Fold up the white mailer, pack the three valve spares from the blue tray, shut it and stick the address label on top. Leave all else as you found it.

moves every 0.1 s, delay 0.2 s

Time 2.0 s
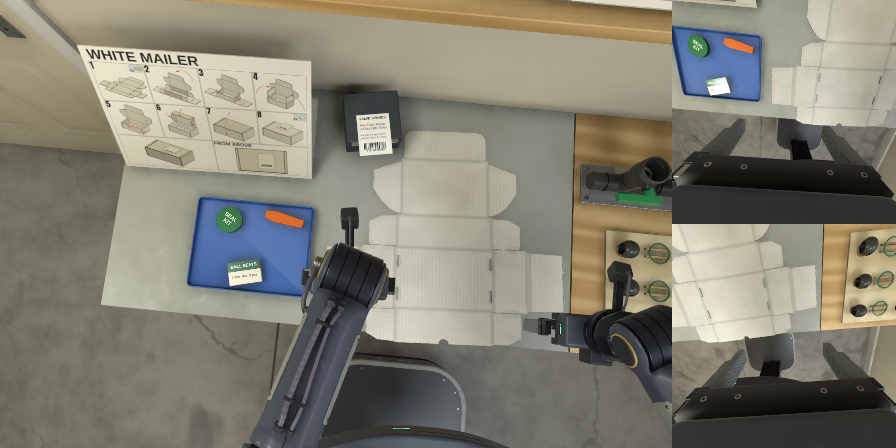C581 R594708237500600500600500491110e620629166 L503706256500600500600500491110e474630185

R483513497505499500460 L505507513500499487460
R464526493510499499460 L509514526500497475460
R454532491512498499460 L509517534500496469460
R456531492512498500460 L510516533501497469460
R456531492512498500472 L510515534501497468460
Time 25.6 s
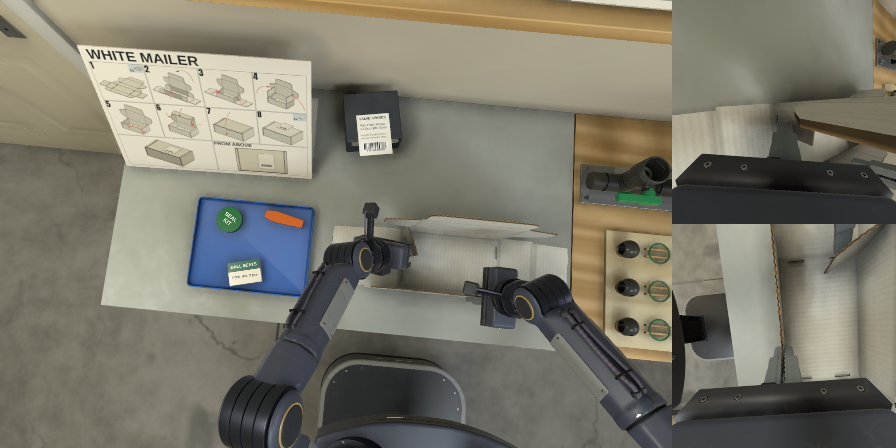C581 R569757251476597503510500599003e616661190 L539763279549583525587456476000e480667210

L517498513506495512500
L506488499501497506500
L496477479496499502500
L487466470491500499500
L484461467487501497500
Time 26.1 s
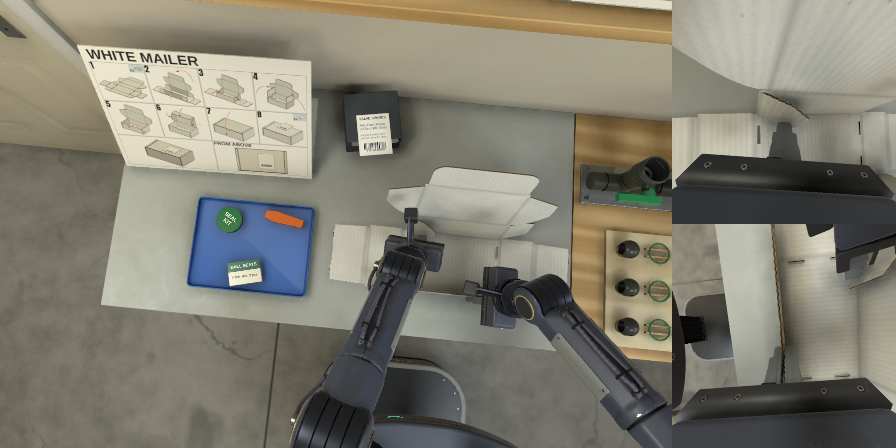C581 R570757251476597503511500599003e616661190 L545759279532588534594474480000e496661203

L479464465485502496500
L475471462485502497500e476490476
L470483457486501497500e477492474
L469497456488501498500
L471515463491501499500
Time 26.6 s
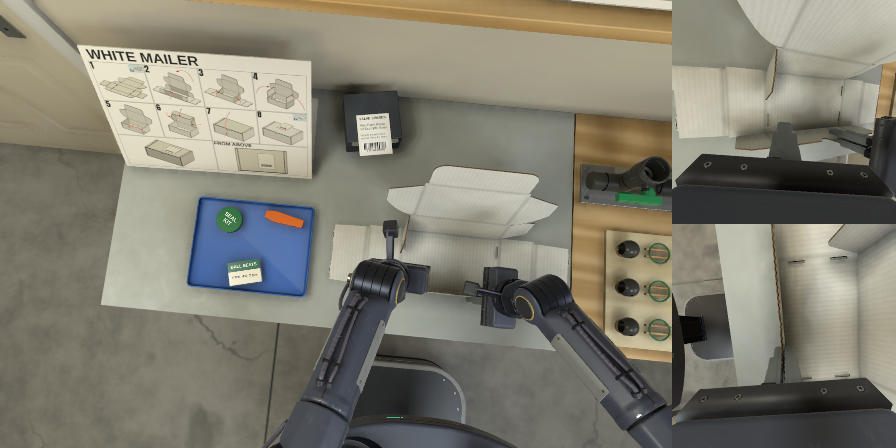C581 R570757251476597503511500599003e616661190 L533743260537592512593465485000e483654189

L478529474494501499500
L486541485
L491544496
L495527512
L497510524
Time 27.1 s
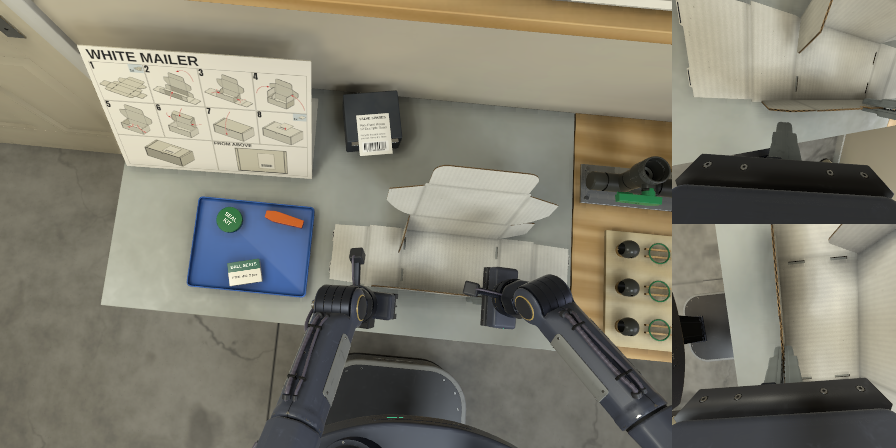C581 R570757251476597503511500599003e616662190 L523759249538592503592462488000e479656190

L502500528
L508500526
L516499523
L522499519
L526499512
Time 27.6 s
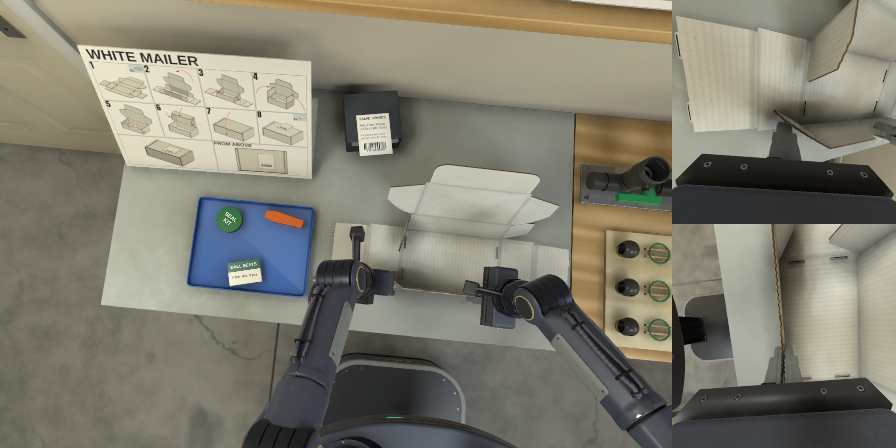C581 R570757251476597503511500599003e616661189 L525762262538592502592462488000e483660201

L526499504
L525499497
L524499491
L521499483
L516497481
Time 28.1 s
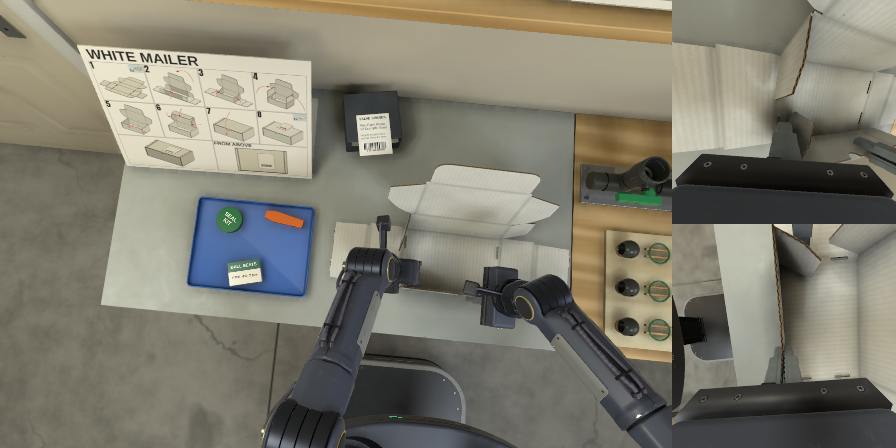C581 R570757251476597503511499599003e616661189 L538761263538593503592463488000e490661204

L508485495500499501500
L502471514501499504500
L496459523503499510500
L494455522505501516500
L493469514506513515500
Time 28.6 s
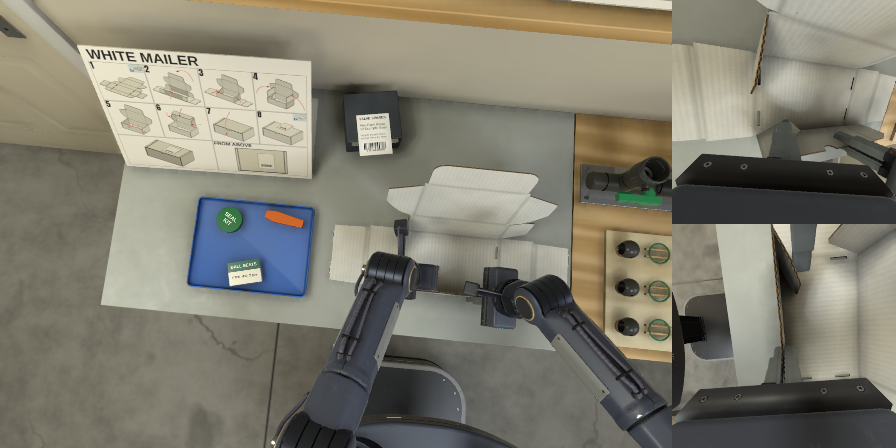C581 R570757251476597503510500599003e616661189 L542751265531595505594469488000e494658199

L494488508506526512500
L493498506506533511500
L494498505507535511500
L494497505507534510500e504501503
L495497506506534510500
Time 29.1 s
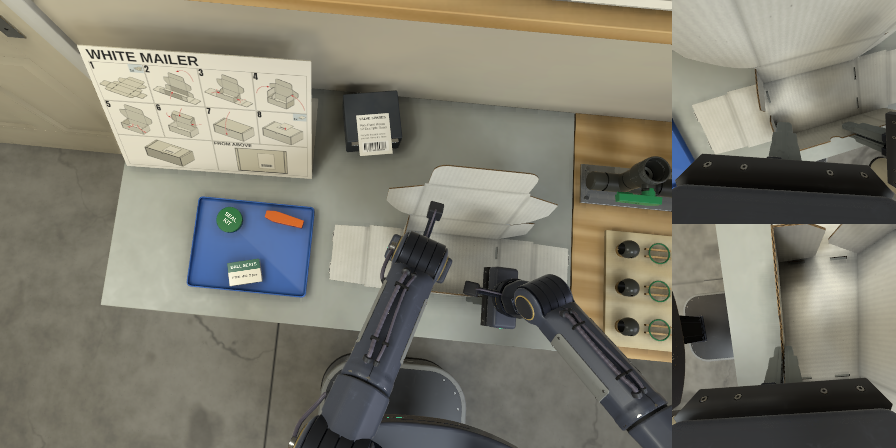C581 R570757251476597503510500599003e616661189 L539743270512599509584495446000e497659200

L495498506506532510500
L495498505505528508500
L497498503504519506500
L498498502502511503500
L500499500501505501500
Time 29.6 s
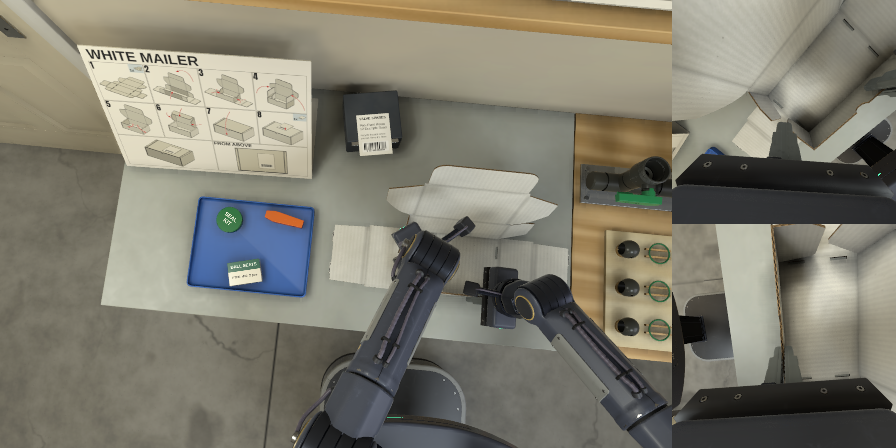C581 R570757251476597503510500599003e616661190 L537742273502599515545512412000e498659200

hold
hold
hold
L498502503500510502528
L497504507500520503500
L496505509500524504500
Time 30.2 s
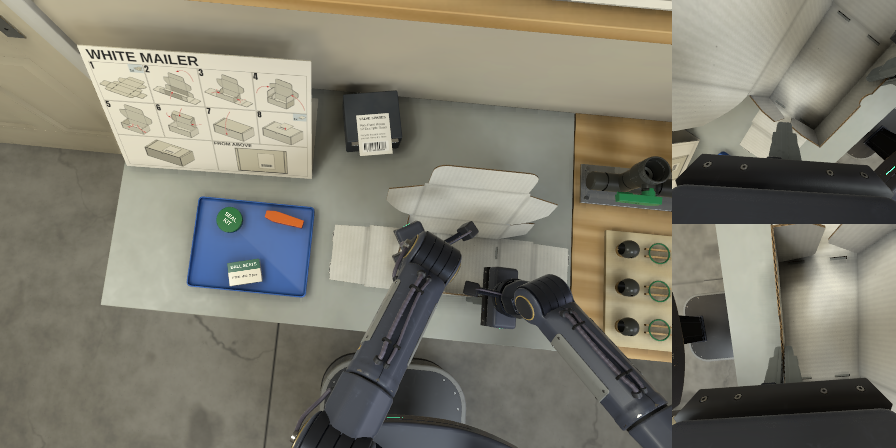C581 R570757251476597503510500599003e616661190 L537741274502599515539513409000e497659201

L496506509501524504500
L497508509501523503500
L498510507500520503500
L498513504500512502500
L498514499501505501500
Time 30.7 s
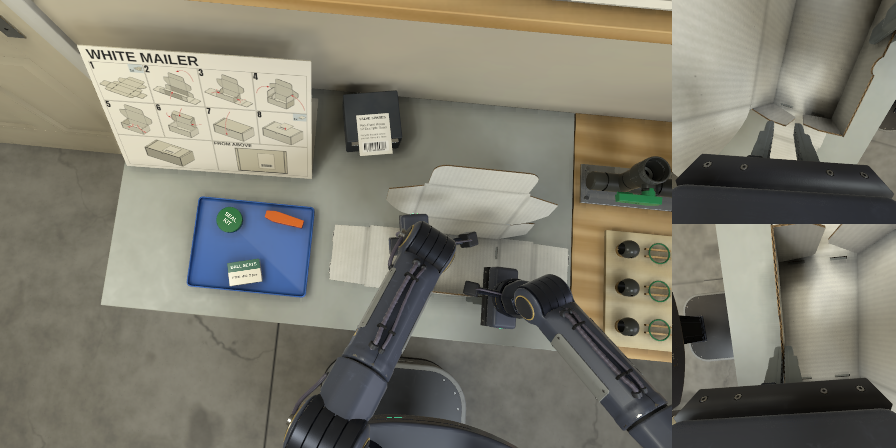C581 R570757251476597503510500599003e616661190 L535745279502599515498515401028e496663206

L499511493
L499506488
L499507486
L498508487499500500500
L499510491
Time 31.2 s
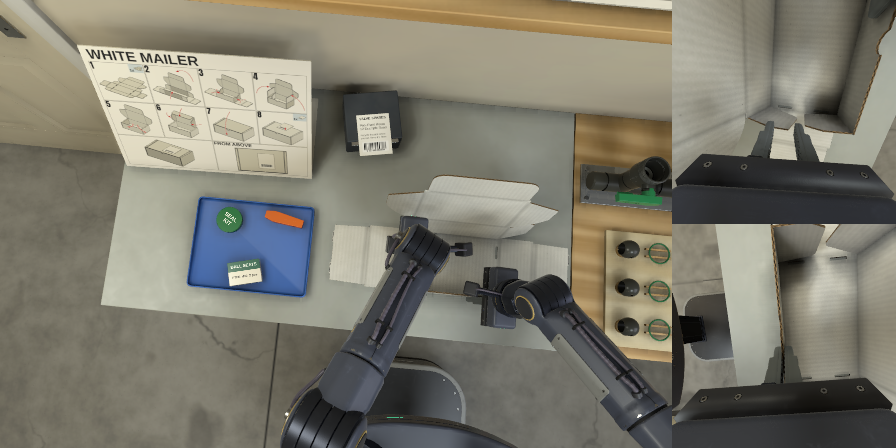C581 R570757251476597503510499599003e616661190 L534750276502599516489516402028e495662205

L499511496
L500510499
L500510499
hold
hold
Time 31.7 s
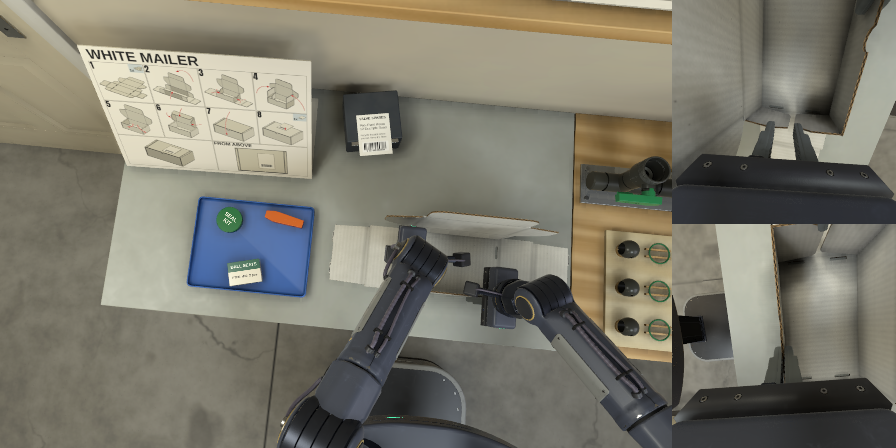C581 R570757251476597503510500599003e616661190 L534752274502599517489517402026e494661205

R500500499500500500511
R501496498
R504481498
R509466498499502501500
R517465501496510503500 L499510499
R524478504493518506500
R528490506491523508500
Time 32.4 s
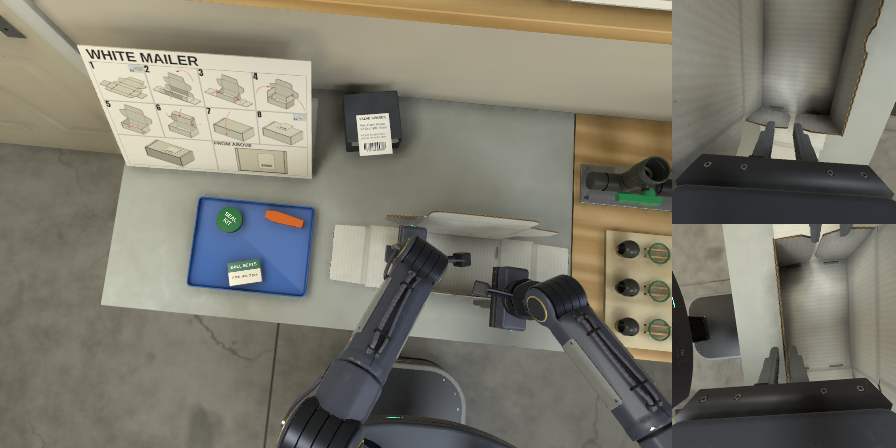C581 R574747251475597502517502599014e618659184 L534752274502599517489517402026e494662205

R529497507490525509500
R529501507490526508500
R529502507490526508500
R530502507489526509500
R530501508490526509500
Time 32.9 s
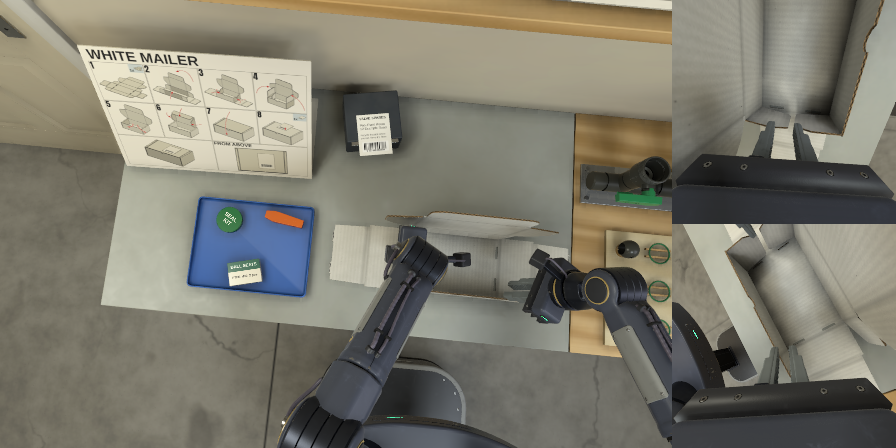C581 R589745254460592501556523580014e624661183 L534752274502599517489517402026e494661205

R529501508490526509500
R528502509490526509500
R527503511491525510500
R524503513493524512500
R520506518497524515500
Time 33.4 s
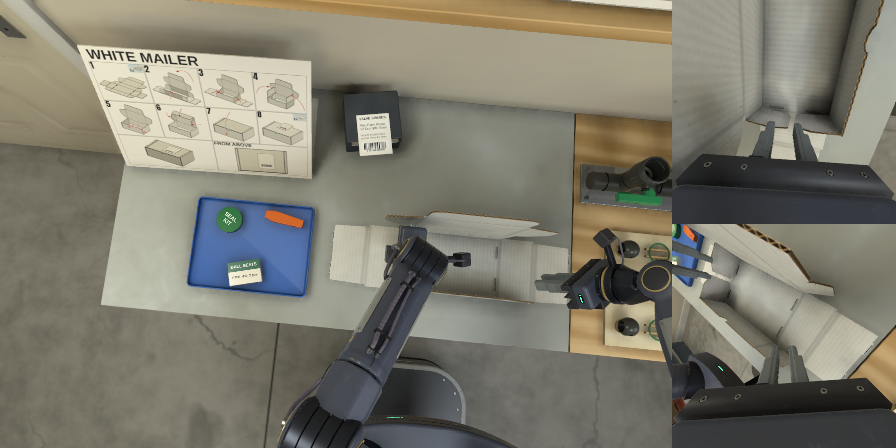C581 R605746259446584507579547540014e629664184 L534752274502599517489517402026e494661204

R514509523500522518500
R508510527504520520500
R504511531508517521500
R499511536510514518500
R495508539510510514500
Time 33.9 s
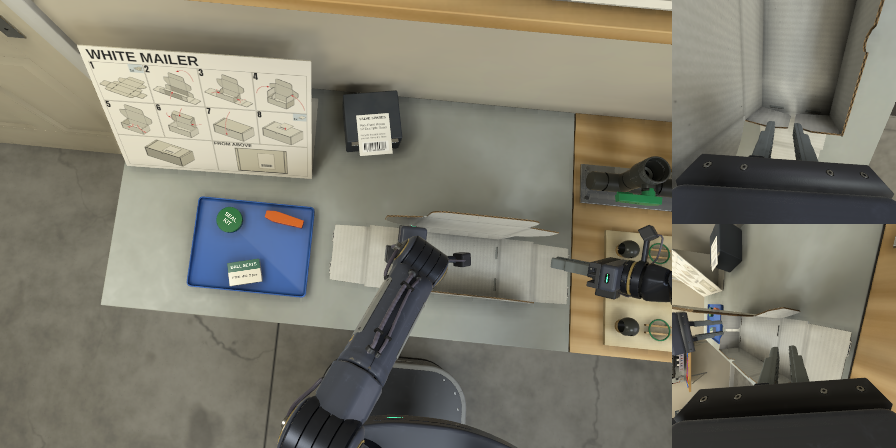C581 R612750272428561533568573512014e639673188 L534752274502599517489517402026e494661204

R491505537509507510500
R491503533508504506500
R492501523505502503500
R495500512503501501500
hold
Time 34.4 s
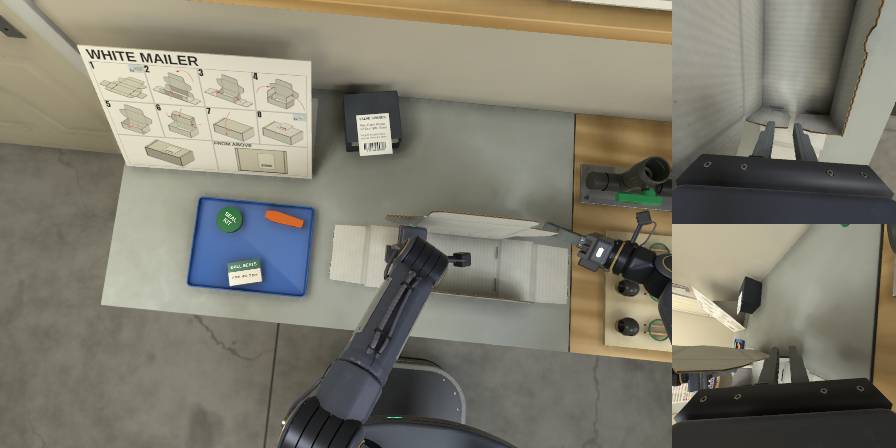C581 R609754290424543548556581516014e644684197 L534752274502599517489517402026e494661204

hold
hold
R484504503500496501486
R472508504500493501500
R479507492500494500500
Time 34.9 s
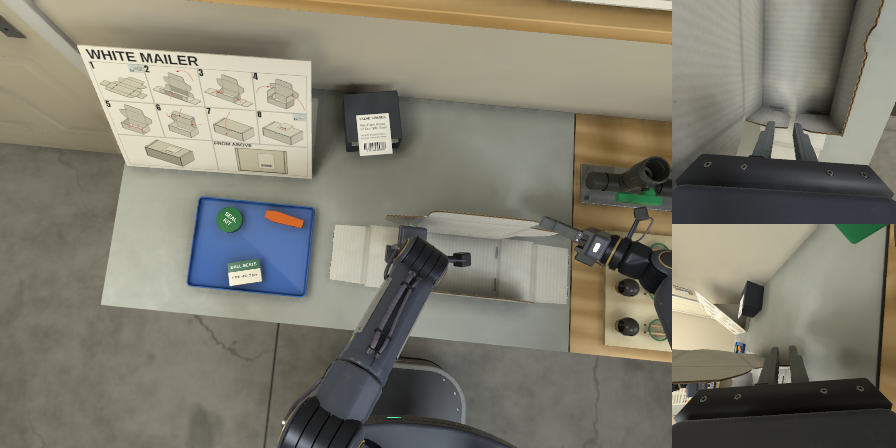C581 R607754291423542548555581518014e644686199 L534752274502599517489517402026e494661205

R496502477
R502501466497500498500
R497504465493500495500
R489506469491499491500
R482508474489498487500
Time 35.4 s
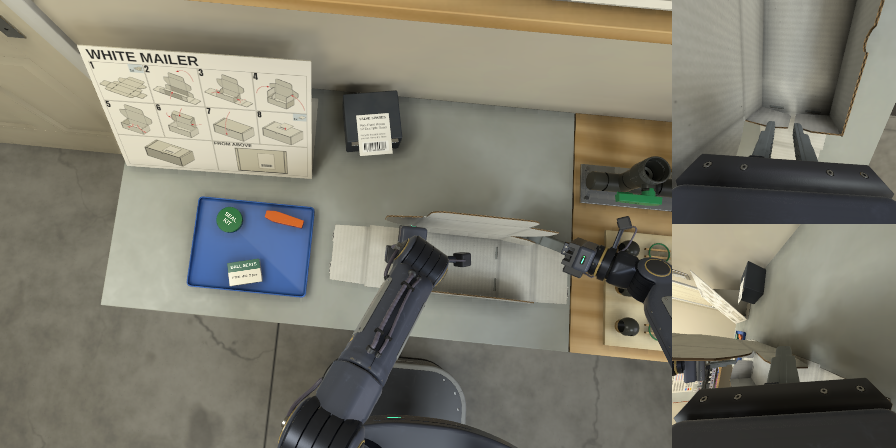C581 R601757280422546542557580516000e644681194 L534752274502599517489517402026e494661204

R475510481489498481500
R471510488492500476500
R472508496497501475500
R476506501501502476500
R478505506504503478500
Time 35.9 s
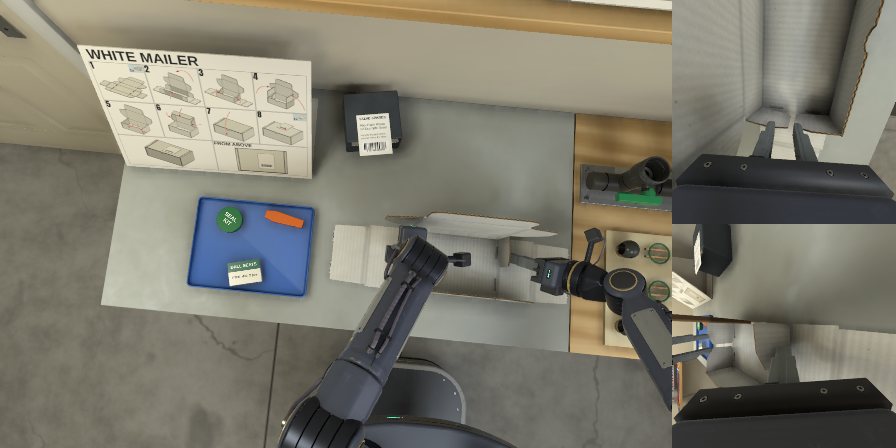C581 R589762272444576533581558506000e628668192 L534752274502599517489517402025e494661205

R478504510506505480500
R480502516505505483500
R485498517504504487500
R493487502500503493500
R501475482495501499500
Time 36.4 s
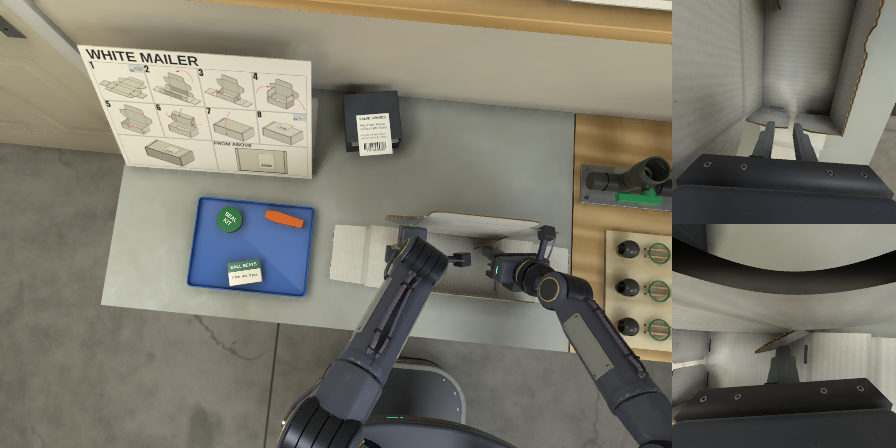C581 R580763278474587542596528502000e605662194 L534752274502599517489517402026e494661205

R508466470490499503500e506485470
R511462467487499506500e512487470
R514465462486498507500
R518473458486498506500
R522486453488499505500
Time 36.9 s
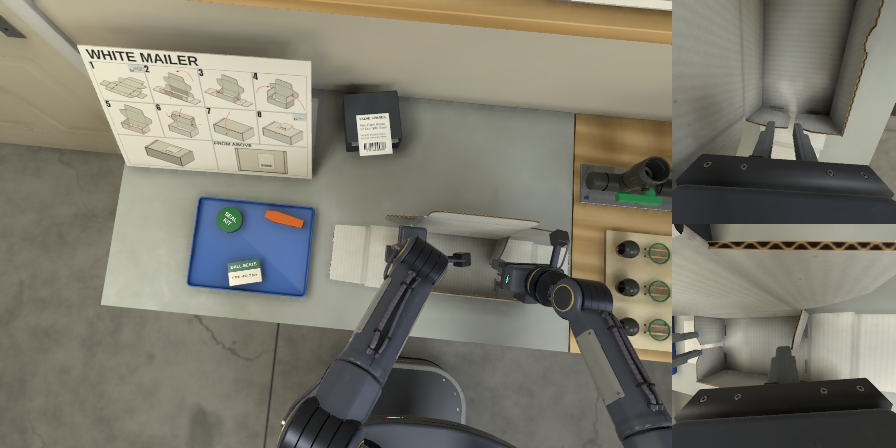C581 R583747264469591527595532498000e607655180 L534752274502599517489517402026e494662205

R523499452490499504500
R521515459492499503500
R516530471494499502500
R510542484496500501500
R507543496
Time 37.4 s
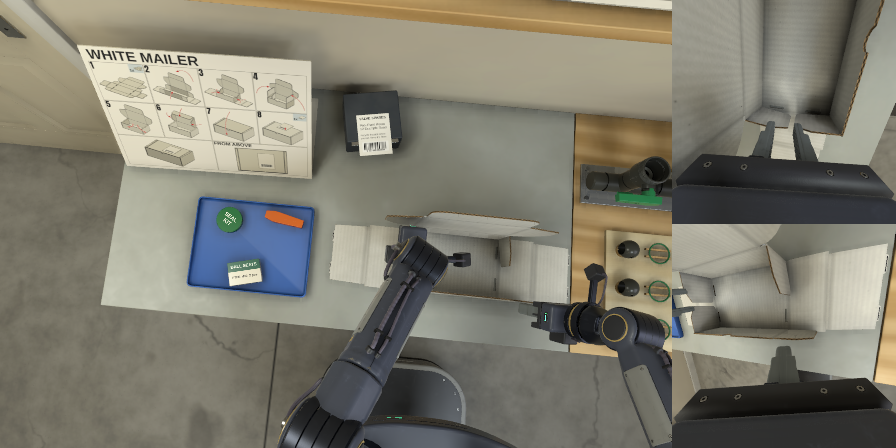C581 R594749243463592512592538493000e615653170 L534752274502599517489517402026e494662205

R507529511
R507510524
R503500529
R496499528
R488499526
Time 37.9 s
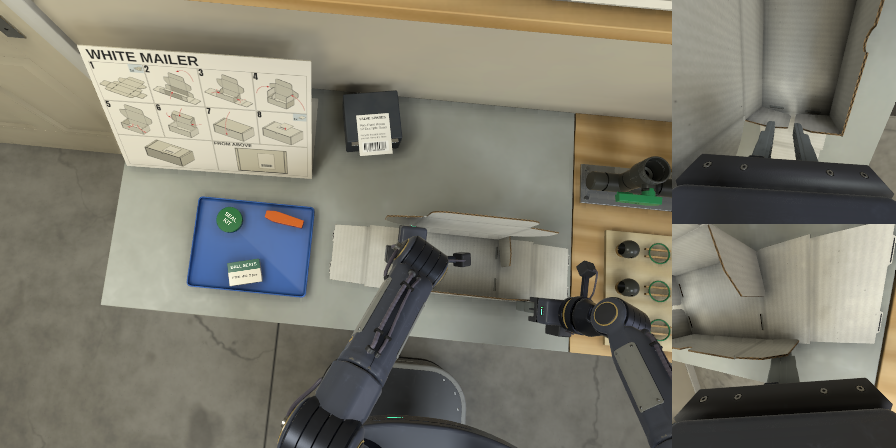C581 R597762249463592510592538493000e614658183 L534752274502599517489517402026e494662204

R481499523
R476499517e485504513
R474499510
R475499502
R475499496
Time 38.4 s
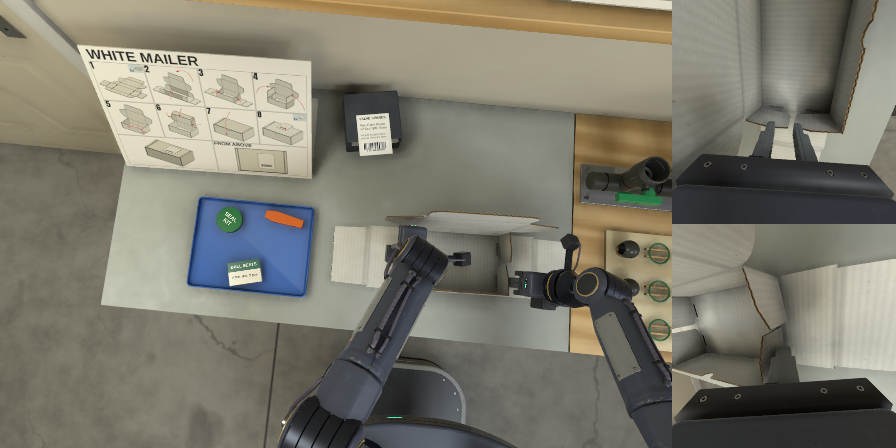C581 R588762259463592510592538493000e608660191 L534752274502599517489517402026e494662205

R477499487
R481497484
R491485497500500499500
R500471513501500496500
R508458522501501489500
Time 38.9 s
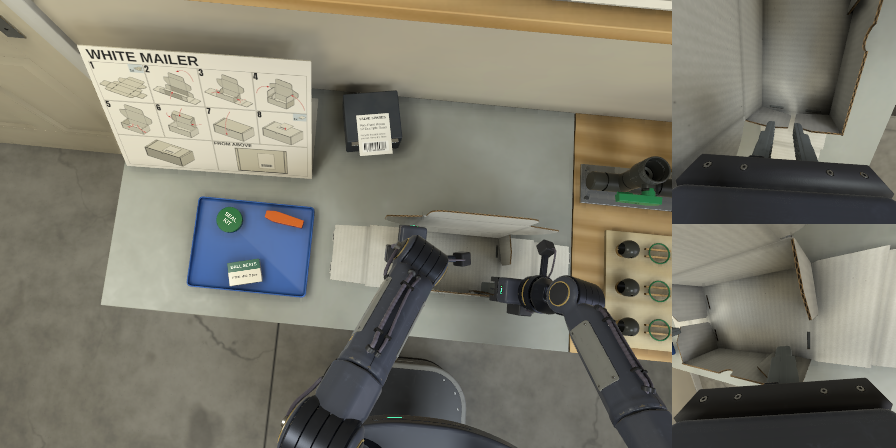C581 R578759256463592511592538493000e605658188 L534752274502599517489517402026e494662205

R514456520501501484500
R528474511499501485500
R544495503496501489500
R553507499495501491500
R553508498495500491500
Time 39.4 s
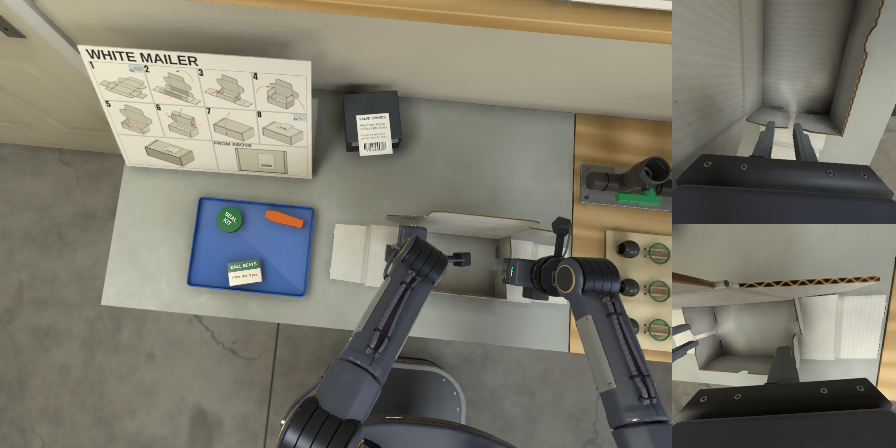C581 R590744264484598509598516491000e601657186 L534752274502599517489517402026e494662205

R551509498495500492500e503506511
R549512498496500493500
R546517498497500494500
R544523496498501496500
R537526496
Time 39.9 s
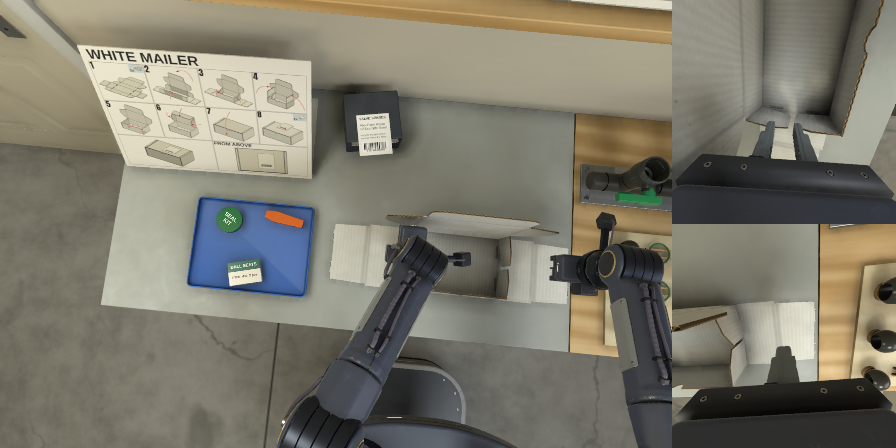C581 R617751263498600501599502490000e604660192 L534752274502599517489517402026e494662205

R530526496500500499500
R519518498
R510509499
R504504499500500500500
hold
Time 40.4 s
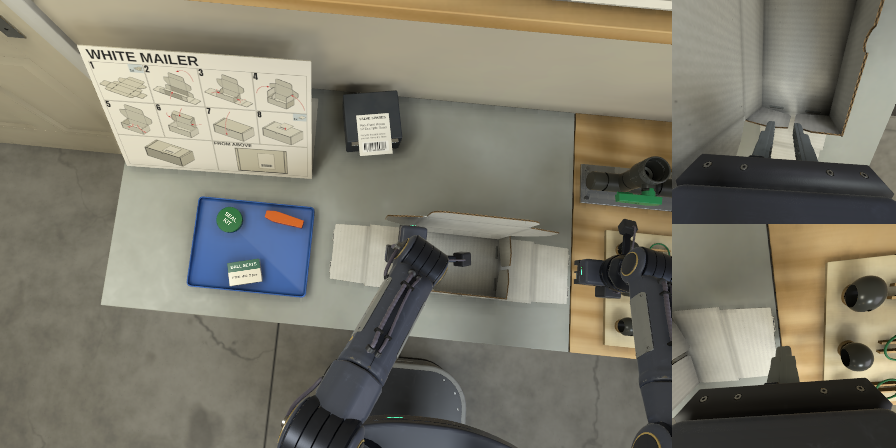C581 R631762261499600500599501489000e609664197 L534752274502599517489517402026e494662205

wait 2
R500499500
R500500500
R498508500
R496515500
R496515500
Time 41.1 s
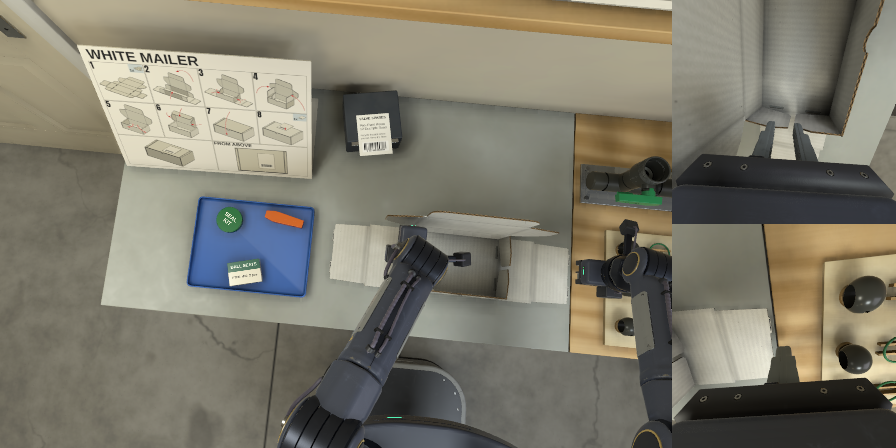C581 R631763261499600500599501489000e609665197 L534752274502599517489517402026e494662205

R495510501
R493505500
R493501500
R494500500
R496498500
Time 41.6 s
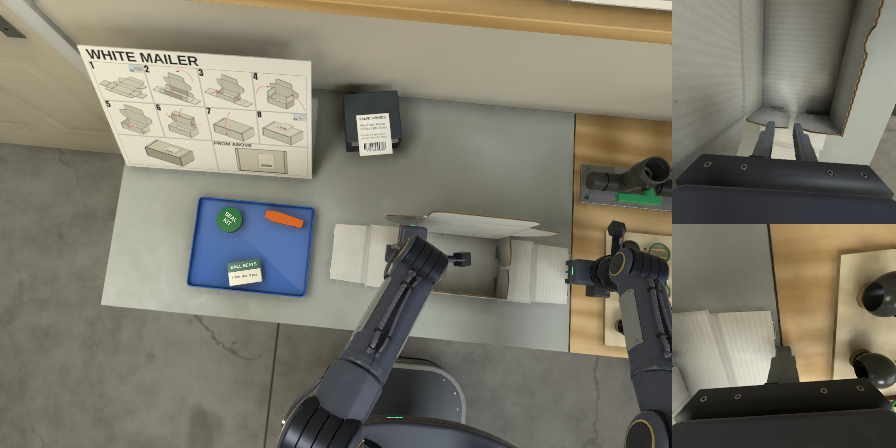C581 R628768262499600500599501489000e608666200 L534752274502599517489517402026e494662205

R496494500
R495488500
R494484500500500504500
R491483501501500507500
R489482501501500510500
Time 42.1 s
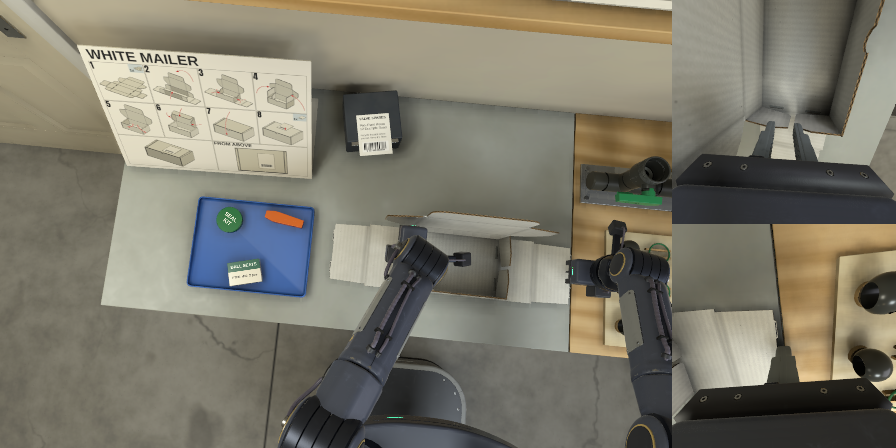C581 R628764262498600500599502489000e609665198 L534752274502599517489517402026e494662205

R486482502502499512500
R484484502502500516500
R483488501502500518500
R485495501502500519500
R487501501502499518500
